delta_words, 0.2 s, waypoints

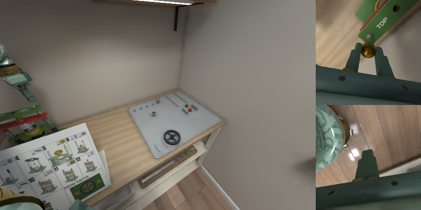R 305 948 -97, 11 98 17, 91 -17 37, 0. L -599 286 417, -1 100 -1, -87 0 49, 27. Base. Head 20 38. Camera 1414, 0 61 79, 100 0 0

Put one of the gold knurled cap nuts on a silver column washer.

R right 0 L left 4 down 8 near 8 close 3
